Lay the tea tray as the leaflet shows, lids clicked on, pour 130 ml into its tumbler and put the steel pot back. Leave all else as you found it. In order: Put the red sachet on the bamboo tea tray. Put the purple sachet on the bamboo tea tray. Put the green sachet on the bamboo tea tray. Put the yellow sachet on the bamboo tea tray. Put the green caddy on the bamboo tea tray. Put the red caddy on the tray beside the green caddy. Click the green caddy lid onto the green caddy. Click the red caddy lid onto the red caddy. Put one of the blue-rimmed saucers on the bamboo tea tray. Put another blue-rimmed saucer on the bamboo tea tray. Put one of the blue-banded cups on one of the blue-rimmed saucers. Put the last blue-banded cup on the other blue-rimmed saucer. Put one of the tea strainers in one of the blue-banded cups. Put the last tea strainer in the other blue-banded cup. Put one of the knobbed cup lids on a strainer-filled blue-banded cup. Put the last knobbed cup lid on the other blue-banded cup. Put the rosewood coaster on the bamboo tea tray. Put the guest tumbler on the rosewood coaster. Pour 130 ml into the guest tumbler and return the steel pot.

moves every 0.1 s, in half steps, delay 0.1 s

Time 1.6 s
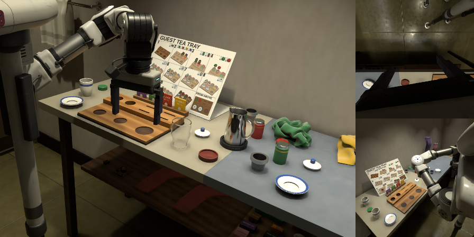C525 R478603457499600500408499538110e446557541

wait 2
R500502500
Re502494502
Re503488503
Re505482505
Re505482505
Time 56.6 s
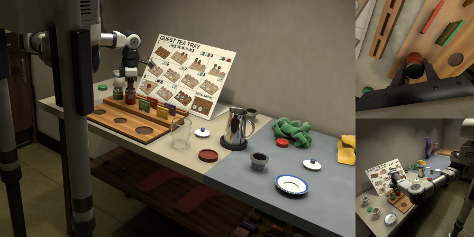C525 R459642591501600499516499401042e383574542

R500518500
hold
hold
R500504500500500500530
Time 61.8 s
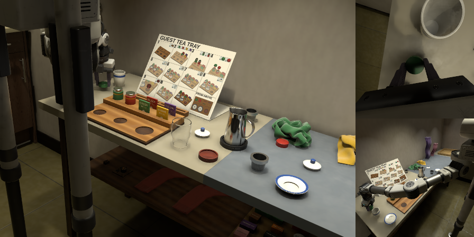C525 R421650645501599517599501489044e399580550

R548438407
R553444399
R556454397e444482461
R557460396e456488468
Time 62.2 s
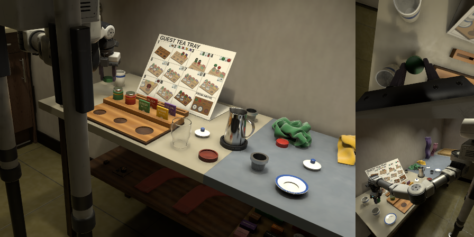C525 R430638627501598517599500489044e383574541

R557470396e464490472
R555478403e472492476
R544496421
R533510446
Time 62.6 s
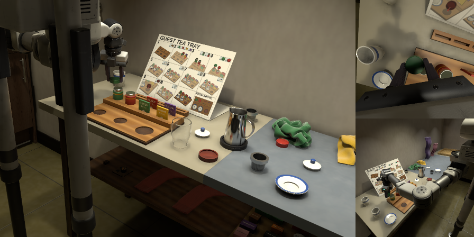C525 R441632607502598517599500489044e375571535

R517514473
hold
hold
hold
R502510499498500501500
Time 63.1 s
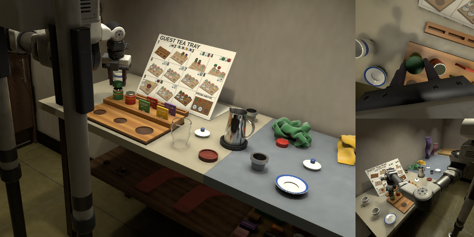C525 R444634602502599516599500489044e374572534

R503522500
R503528500
R500524500
R500522500
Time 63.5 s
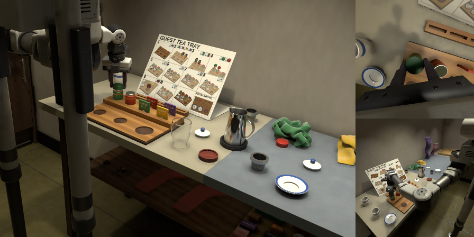C525 R445637602502599516599500489044e375574534

R500520500
R500518500
R500514500
R500500500
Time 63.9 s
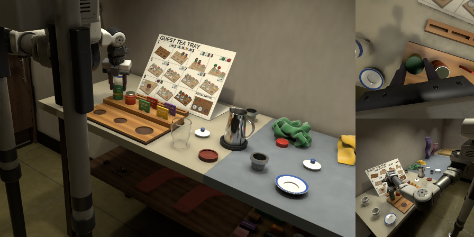C525 R444639602502599517599500489044e375575534

R500486500
R500484500
hold
hold
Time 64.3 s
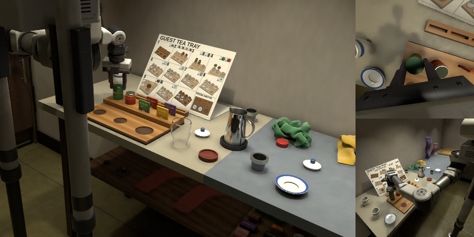C525 R444637602502599516599500489044e375574534

hold
R501488502
R500478500
R500480500
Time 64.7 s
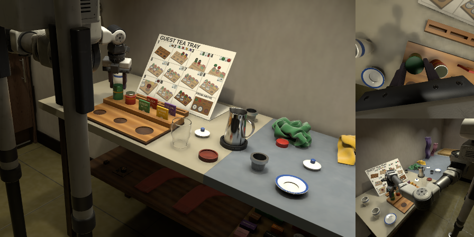C525 R444637602502599516599500489044e375573534

hold
hold
hold
R500512500
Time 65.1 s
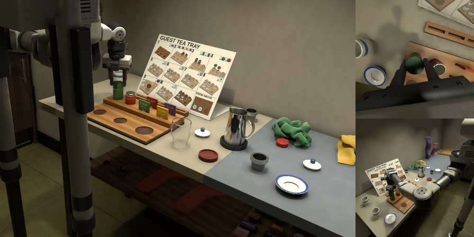C525 R444634602502599516599500489044e375572534

R500522500
R500528500
R501524502
R500520500
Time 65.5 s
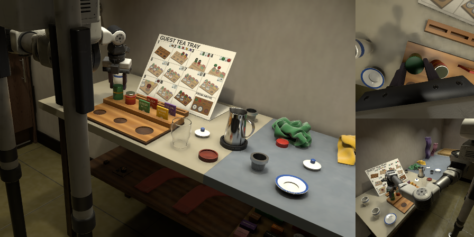C525 R444638602502599516599500489044e375574534

R500518500
R500518500
R501516502497500500500
R501510502
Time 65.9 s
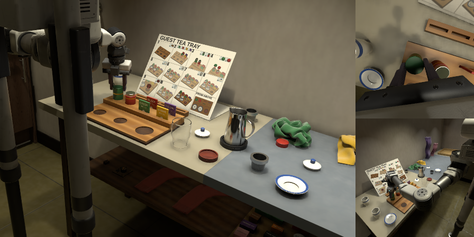C525 R444639602502599517599500489044e375574534

R500500500
R500492500
R502486499
R502486499
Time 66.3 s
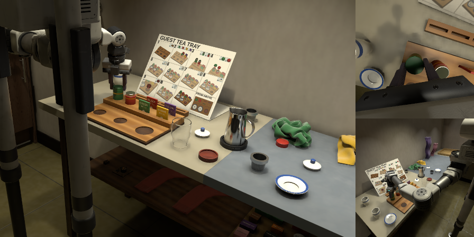C525 R444638602502599515599500489044e375574534

R500492500
hold
hold
hold
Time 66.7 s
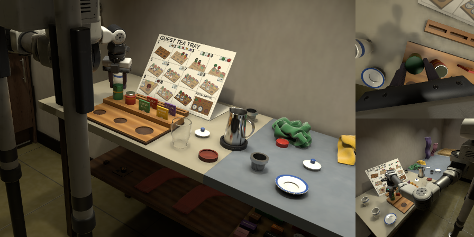C525 R444637602502599515599500489044e375573535

R500488500
R501480502
R501480502
hold
hold
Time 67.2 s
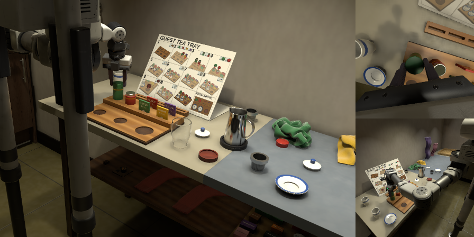C525 R444634603502599515599500489044e375572535

hold
R502510499
R500518497
R502524499
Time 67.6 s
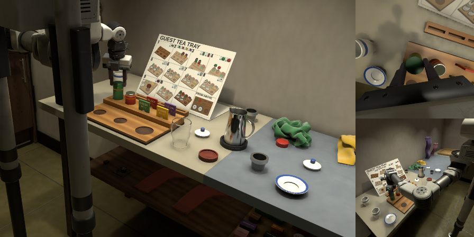C525 R445635602502599515599500489044e375572535

R500522500
R500520500
R500518500
R500516500
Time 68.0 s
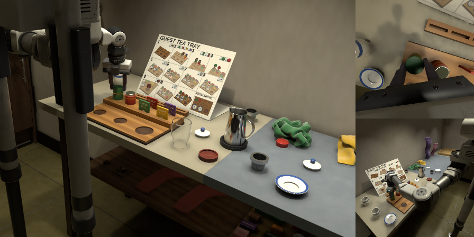C525 R445639602502599515599500489044e375574535

R500520500
R501522502
R501520502
R501512502
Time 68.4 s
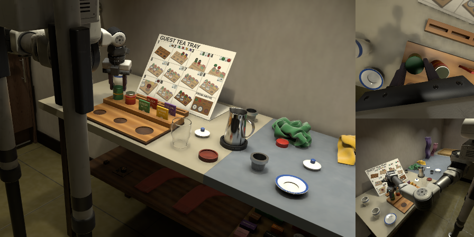C525 R445639602502599516599500489044e375574534

R500502500
R500494500
R500486500
R500484500
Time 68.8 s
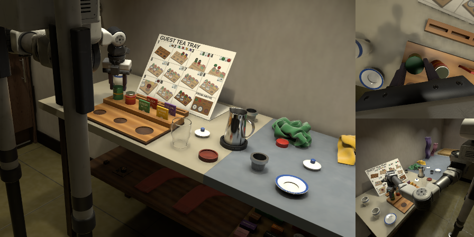C525 R445639602502599515599500489044e375574534

hold
hold
hold
R500488500
R500478500e500500500
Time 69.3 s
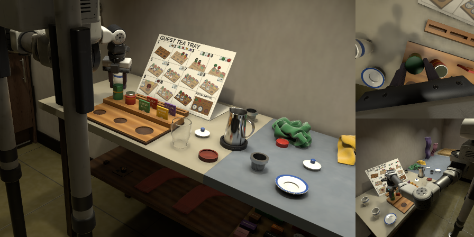C525 R444637602502599515599500489044e375573535

R500480500e500500500
hold
hold
hold
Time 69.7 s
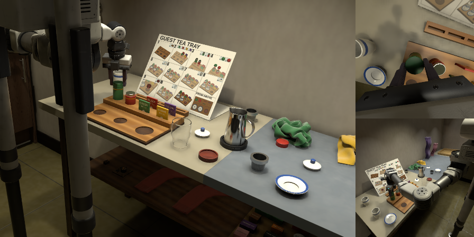C525 R444634602502599515599500489044e375573534

R500510500
R500518500
R500524500
R500524500
hold
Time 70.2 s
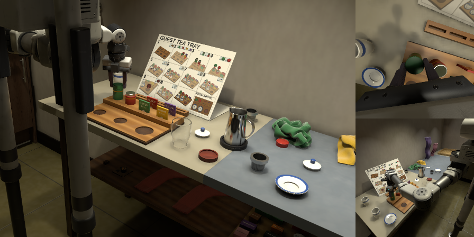C525 R445637602502599515599500489044e375574534

R502506499
hold
hold
hold
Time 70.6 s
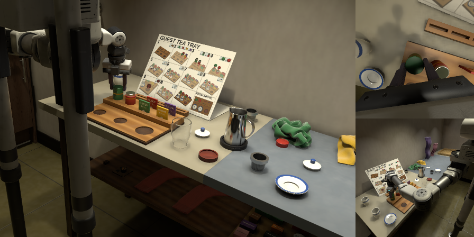C525 R445639602502599515599500489044e375575534

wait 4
R502500499502500499528
hold
hold
hold
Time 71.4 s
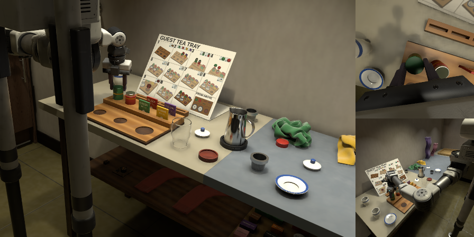C525 R445639602502599516599500489044e375575534

hold
hold
hold
hold
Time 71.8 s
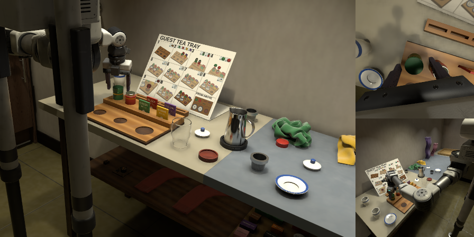C525 R445639602502599516599500489072e375575534

R498492501
R498478501
R514468495498500501500
R538464484
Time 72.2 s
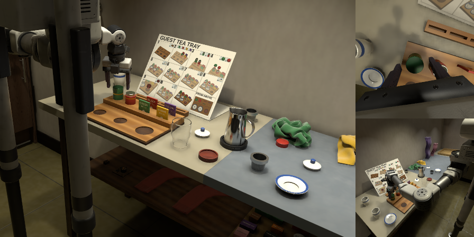C525 R445636602502599516599500490072e375574534

R571470472
R599478462
R620488457
R628496455
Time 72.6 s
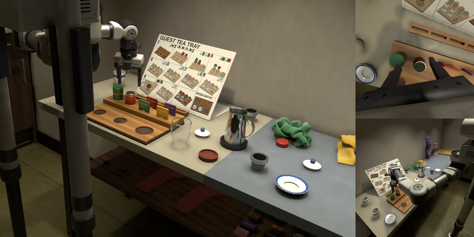C525 R460631596501599515599500489072e380571539

R630500457
R630502457
R629504460e599508547
R629506460e601512540
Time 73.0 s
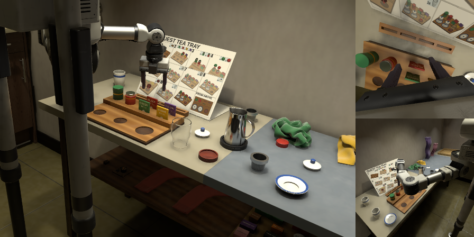C525 R486631588501599515599501490072e397570550

R629508460
R629508460
R631512458
R631510458
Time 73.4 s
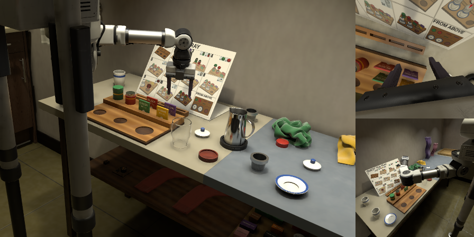C525 R512632579501599515599501490072e419572557

R630512457
R626512455
R626514452
R626514452
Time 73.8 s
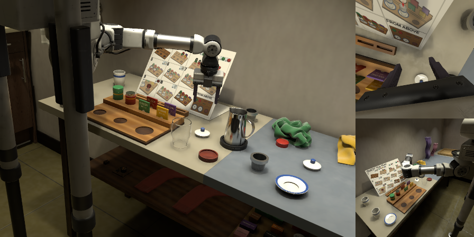C525 R538635571500599515599501490072e444573559

R625514448
R624516446
R622516443503508498500e614512453
R621518441508520497500
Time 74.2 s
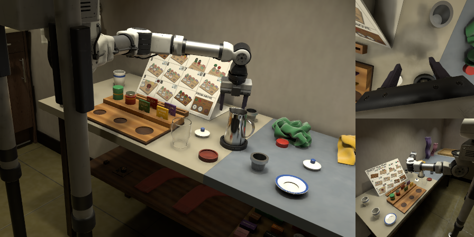C525 R563638560500599516599501489072e469573553

R618518438514530495500
R619518435516536495500
R616520432518538494500
R611524428517538493500
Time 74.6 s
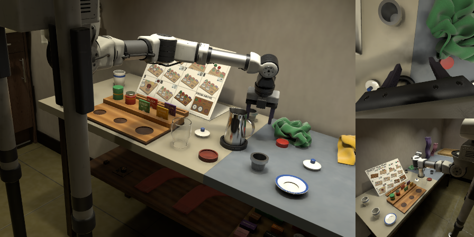C525 R586642547506597523595501469072e490575541

R596528435514534492500
R574526448511526495500
R545520470506516495500
R519512486503508498500
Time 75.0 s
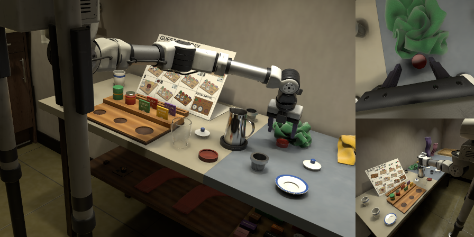C525 R604647535515594529587502450072e505577527

hold
hold
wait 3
R500500503
hold
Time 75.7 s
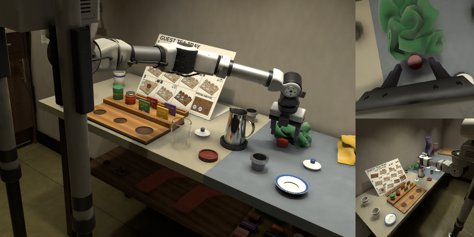C525 R605648534517594530586501448072e507578525

hold
hold
R499516498
R499534498
R499544498
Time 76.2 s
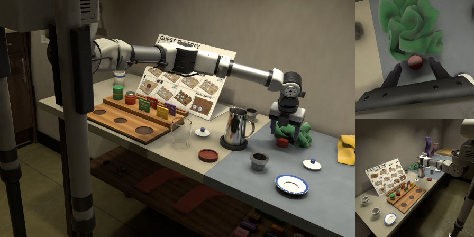C525 R605649534517594530586501448072e507578525

R500538500
R500524500
R500508500
hold
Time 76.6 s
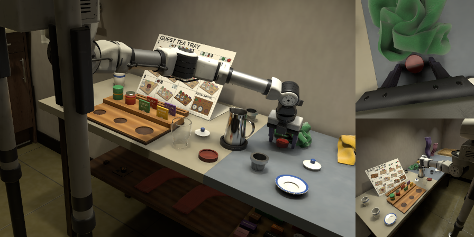C525 R605656534516594530586501448072e507582523

hold
R500500500500500500460
R500500500500500500460
R500500500500500500460
R500500500500500500460
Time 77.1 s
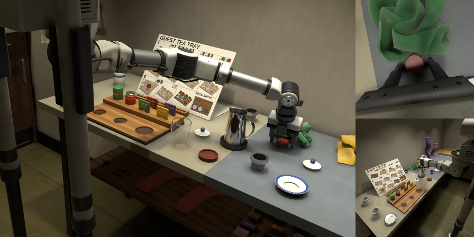C525 R605656534517594530586501448059e507582523

R500500500500500500460
R500500500500500500490
R498484501500500500490
R497456502500498500490
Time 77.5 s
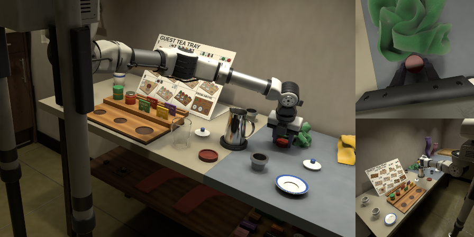C525 R605656534517594530586501448044e507582523

R475432511500496500500
R441426524500492500500
R407434539500488500500
R386446547498484501500
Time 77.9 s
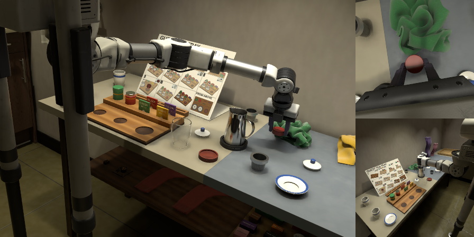C525 R598644537516594531588501452044e502576531

R375456550498482501500
R369464552498482501500
R366470551498482501500
R367476553500482503500
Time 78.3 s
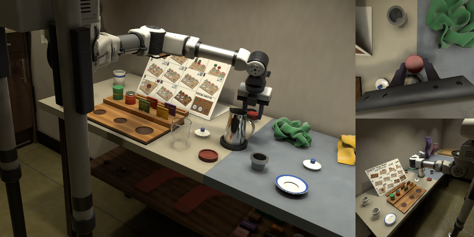C525 R573635547513594532593500462044e481570548

R367478553500482503500e385494542
R367482553498482501500e379498534
R366484551498480501500e376490527
R366486551498480501500e379488517
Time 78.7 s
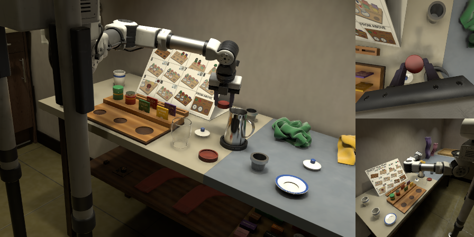C525 R547630557509594533596500474044e457568557

R366488551500482503500
R366488554501482502500
R366490554500482500500
R366494551498482501500
